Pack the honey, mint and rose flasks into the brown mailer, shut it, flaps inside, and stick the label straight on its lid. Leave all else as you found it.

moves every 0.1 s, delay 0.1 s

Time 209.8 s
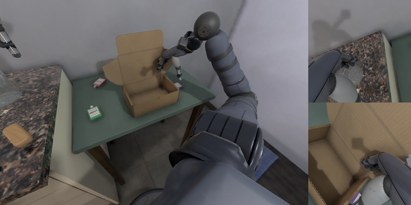C545 R518570367500600500422500563096t515488623i521606624m504606625r487607622l472604602e588580334 L406529331500600500577500437096t515512623i521394624m504394625r487393622l472396602e413516244 E450545

hold
R500498500 L500499500
R500495500e500495500 L500495500e500495500
R500491500e500491500 L500490500e500490500
R500486499e500487499 L500486499e499486500
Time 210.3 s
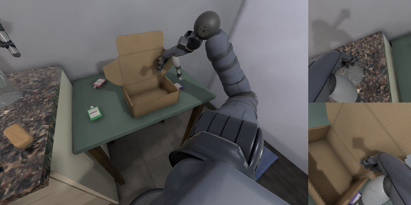C545 R518570367500600500423500563096t515488623i521606624m504606625r487607622l472604602e588581334 L406529332500600500577500437096t515512623i521394624m504394625r487393622l472396602e413517244 E450545

R500482499e500483500 L500483499e499483500
R500478500e500479500 L500479500e501479500
R500475500e500476502 L500475500e503477501
R500475500e500476502 L500474500e503477501
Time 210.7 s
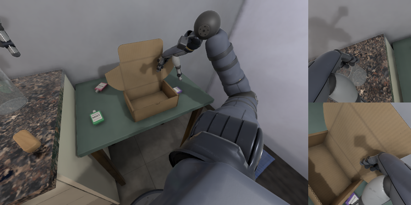C545 R518570367500600500422500563096t515488623i521606624m504606625r487607622l472604602e588581334 L406528332500600500577500437096t515512623i521394624m504394625r487393622l472396602e413517244 E450545

R500478499e500478501 L500477500e501479500
R500480499e500480500 L500480499e499480500
R500480500e500480500 L500481499e499480500
R500479500e500480500 L499479500e500480500
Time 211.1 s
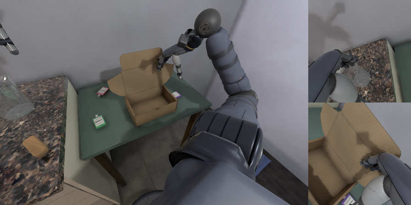C545 R518569367500600500422500563096t515488623i521606624m504606625r487607622l472604602e588580335 L406527331500600500577500437096t515512623i521394624m504394625r487393622l472396602e414516244 E450545

R500478500e500479500 L500478500e501479500
R500480500e500480500 L500480500e500480500
R500482500e500481499 L500481500e499481499
R500480500e500480499 L500480500e499480499
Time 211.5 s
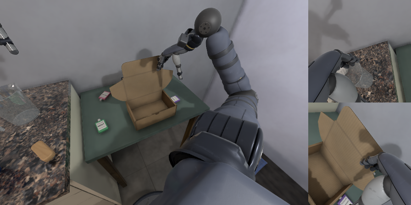C545 R518569367500600500423500563096t515488623i521606624m504606625r487607622l472604602e588580335 L406527332500600500577500437096t515512623i521394624m504394625r487393622l472396602e414516244 E450545

R500478499e500478500 L500479499e500478499
R500479499e500480500 L500480499e500480500
R500481500e500481500 L500481500e499481500
R500480500e500480500 L500480500e499480500
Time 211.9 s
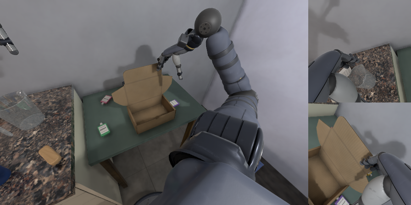C545 R518569367500600500422500563096t515488623i521606624m504606625r487607622l472604602e588580335 L406527331500600500577500437096t515512623i521394624m504394625r487393622l472396602e414516244 E450545

R500479500e500479500 L499479500e500479500
R500479499e500479500 L500479499e500479500
R500480499e500480500 L500480499e500480500
R500481500e500481500 L500480500e500481500
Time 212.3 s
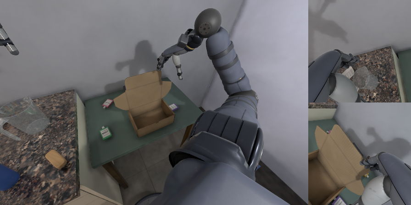C545 R518569367500600500422500563096t515488623i521606624m504606625r487607622l472604602e588580335 L406527331500600500577500437096t515512623i521394624m504394625r487393622l472396602e414516244 E450545

R500480500e500480500 L500480500e500480500
R500480500e500480500 L500480500e500480500
R500480500e500480500 L500480500e500480500
R500480500e500480500 L500480499e500480500
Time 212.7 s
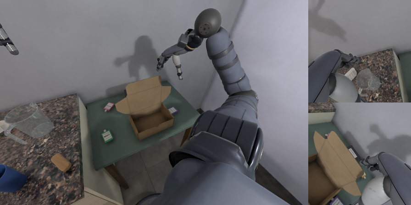C545 R518569367500600500422500563096t515488623i521606624m504606625r487607622l472604602e588580334 L406527331500600500577500437096t515512623i521394624m504394625r487393622l472396602e414516244 E450545

R500481500e500481500 L500481499e499481500
R499484499e500483499 L500484500e498482499
R499488499e500487497 L500488500e496485499
R500492500e500491498 L500492500e497491499
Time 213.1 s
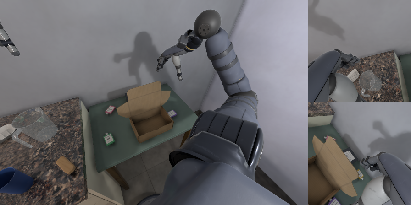C545 R518570367500600500423500563096t515488623i521606624m504606625r487607622l472604602e588580334 L406528332500600500577500437096t515512623i521394624m504394625r487393622l472396602e414516244 E450545

hold
R500499500
hold
hold
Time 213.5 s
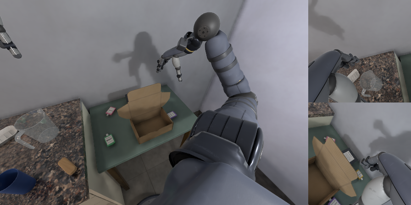C545 R518571367500600500422500563096t515488623i521606624m504606625r487607622l472604602e588581334 L406529332500600500577500437096t515512623i521394624m504394625r487393622l472396602e413516244 E450545

L500499499
hold
B500500496
B500500488
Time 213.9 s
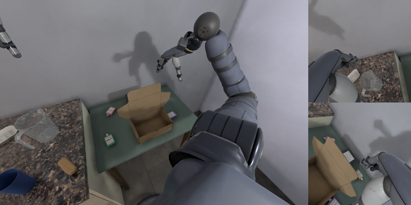C545 R518571367500600500422500563096t515488623i521606624m504606625r487607622l472604602e588581334 L406529331500600500577500437096t515512623i521394624m504394625r487393622l472396602e413516244 E450545

B500500479
R502500500 B500500470
L502499501 B500500462
B500500455
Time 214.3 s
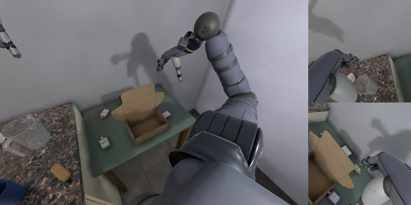C545 R518571367500600500423500563096t515488623i521606624m504606625r487607622l472604602e587581335 L406529332500600500577500437096t515512623i521394624m504394625r487393622l472396602e413516243 E450545

B500500449
R501499500 L501500500 B500500442
B500500436
B500500431
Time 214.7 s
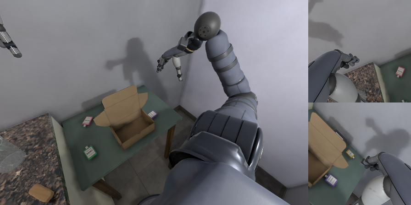C545 R519570367500600500423500563096t515488623i521606624m504606625r487607622l472604602e586581336 L406529332500600500577500437096t515512623i521394624m504394625r487393622l472396602e413516242 E450545

B500500427
R501500499 L501499500 B500500424
B500500421
B500500419
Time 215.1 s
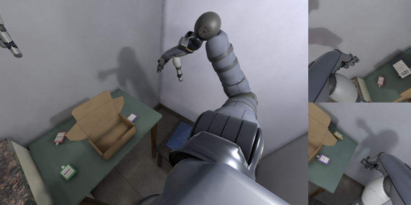C545 R519571367500600500423500563096t515488623i521606624m504606625r487607622l472604602e585581336 L407529332500600500577500437096t515512623i521394624m504394625r487393622l472396602e413516241 E450545

B500500419
B500500419
B500500419
B500500421
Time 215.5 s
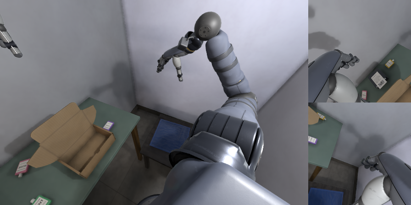C545 R519571367500600500422500563096t515488623i521606624m504606625r487607622l472604602e585581336 L407529332500600500577500437096t515512623i521394624m504394625r487393622l472396602e413516241 E450545

B500500424
B500500428
B500500433
L499500499 B500500438
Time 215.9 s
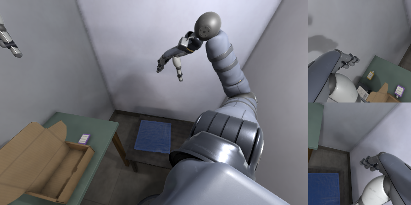C545 R519571367500600500422500563096t515488623i521606624m504606625r487607622l472604602e585581335 L407529332500600500577500437096t515512623i521394624m504394625r487393622l472396602e413516242 E450545

B500500444
B500500450
B500500457
L499500499 B500500465
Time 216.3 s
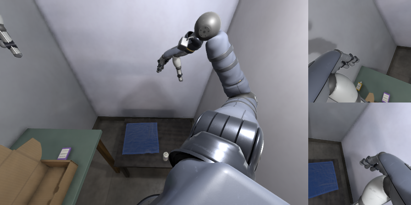C545 R519571367500600500422500563096t515488623i521606624m504606625r487607622l472604602e586581335 L406529332500600500577500437096t515512623i521394624m504394625r487393622l472396602e413516243 E450545

R498500500 B500500473
L498500498 B500500482
B500500490
R498499499 B503500497
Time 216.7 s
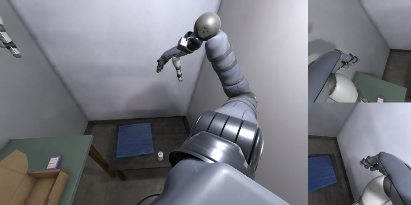C545 R518571367500600500422500563096t515488623i521606624m504606625r487607622l472604602e587581334 L406529332500600500577500437096t515512623i521394624m504394625r487393622l472396602e413516244 E450545

B514500500
L498500500 B529500501
B543500501
B551500500
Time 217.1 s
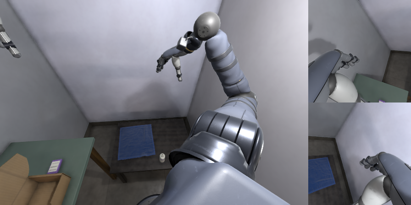C545 R518570367499600501422499563096t515488623i521606624m504606625r487607622l472604602e588581334 L406528332499600501577501437096t515512623i521394624m504394625r487393622l472396602e413516244 E450545

B555500500
B552500500
B544500500
B531500500
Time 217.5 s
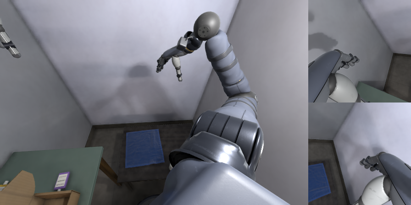C545 R518571367500600500423500563096t515488623i521606624m504606625r487607622l472604602e591580331 L406530331500600500577499437096t515512623i521394624m504394625r487393622l472396602e416516242 E450545

B515500500
B503500504
B499500514
B499500527
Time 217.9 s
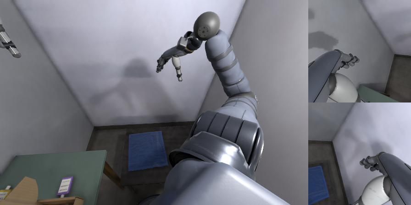C545 R518571367500600500422500563096t515488623i521606624m504606625r487607622l472604602e589580333 L406529331500600500577500437096t515512623i521394624m504394625r487393622l472396602e413516244 E450545

L497501499 B500500540
B500500550
R495500501 L495502500 B500500559
L499499498 B500500566
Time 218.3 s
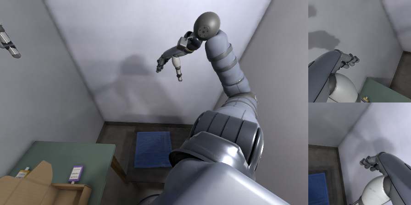C545 R518571367500600500422500563096t515488623i521606624m504606625r487607622l472604602e591580331 L406529331500600500577500437096t515512623i521394624m504394625r487393622l472396602e414516246 E450545

B500500572
B500500575
L499500499 B500500576
B500500574
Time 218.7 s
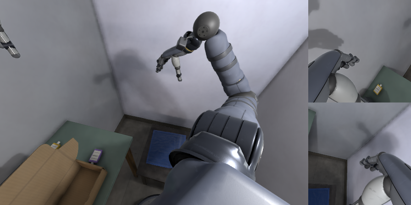C545 R518570367500600500422500563096t515488623i521606624m504606625r487607622l472604602e591580332 L406529331500600500577500437096t515512623i521394624m504394625r487393622l472396602e413516247 E450545

B500500571
B500500566
L502499499 B500500559
B500500550
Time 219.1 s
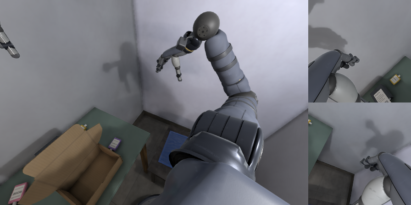C545 R518570367500600500422500563096t515488623i521606624m504606625r487607622l472604602e591580332 L406529331500600500577500437096t515512623i521394624m504394625r487393622l472396602e413516246 E450545

B500500540
L501500501 B500500528
R502500500 L502500501 B500500515
R503500500 L503499501
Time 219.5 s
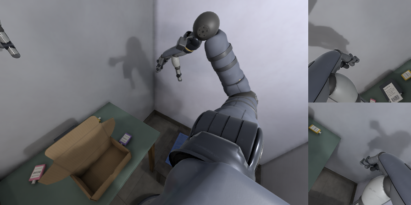C545 R518570367500600500422500563096t515488623i521606624m504606625r487607622l472604602e589580334 L406529331500600500577500437096t515512623i521394624m504394625r487393622l472396602e413516244 E450545

L502499501
hold
hold
hold
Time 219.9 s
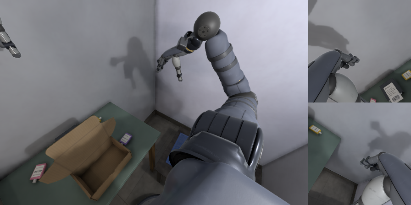C545 R518571367500600500422500563096t515488623i521606624m504606625r487607622l472604602e588580334 L406529332500600500577500437096t515512623i521394624m504394625r487393622l472396602e413516244 E450545

hold
hold
hold
E507502
E529507
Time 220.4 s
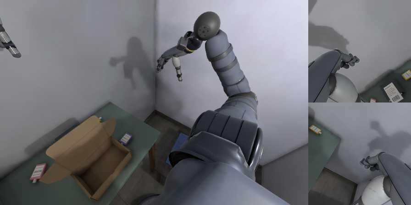C545 R518571367500600500422500563096t515488623i521606624m504606625r487607622l472604602e588580334 L406529332500600500577500437096t515512623i521394624m504394625r487393622l472396602e413516244 E450545

E561515
E594523
E616529
E622530
